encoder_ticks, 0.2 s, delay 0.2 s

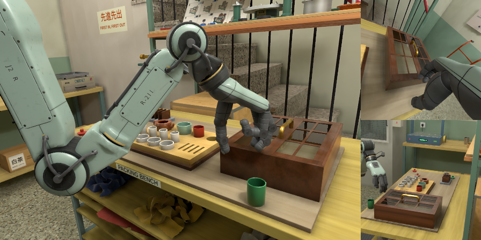R joints 55 5 133 3 -101 -3, 368 -350 127, 1 0 -100, 65 -76 0, 57, tips 19 18 149, 31 94 150, 8 94 150, -13 48 79. Torso joints 615. Base. Camera -151 -499 351, 82 49 -29, 50 -87 -5
2670,2108,3561,2088,896,2015,57,19,18,149,31,94,150,8,94,150,-13,48,79,615,0,0,2048

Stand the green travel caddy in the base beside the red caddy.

2750,2099,3520,2076,945,2015,57,19,19,149,31,94,150,8,94,150,-14,48,80,615,0,0,2048
